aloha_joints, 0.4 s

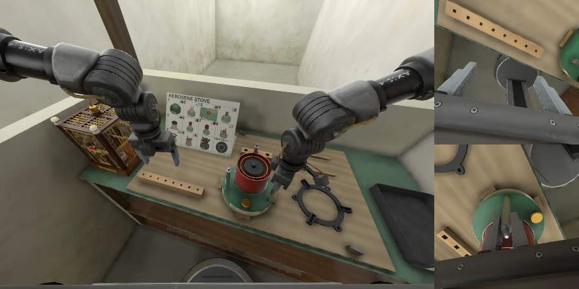R joints 121 27 -124 136 -58 6 139, 385 -209 197, 0 0 -100, -81 59 0, 15. L joints 123 27 -115 124 -67 20 -1, 440 189 260, 0 0 -100, -8 -100 0, 97. Torso joints 753. Base. Head 0 45. Camera 131 -1 651, 70 0 -71, 0 -100 0
[2.146, 0.477, -2.002, 2.158, -1.164, 0.342, -0.013, 0.88, 2.110, 0.475, -2.171, 2.382, -1.010, 0.106, 2.419, 0.14, 0.753, 0.000, 0.000, 0.000, -0.002, 0.789]

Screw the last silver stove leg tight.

[2.145, 0.476, -2.002, 2.157, -1.164, 0.342, -0.013, 0.88, 2.115, 0.470, -2.183, 2.380, -0.998, 0.105, 2.843, 0.27, 0.754, 0.000, 0.000, 0.000, -0.002, 0.789]
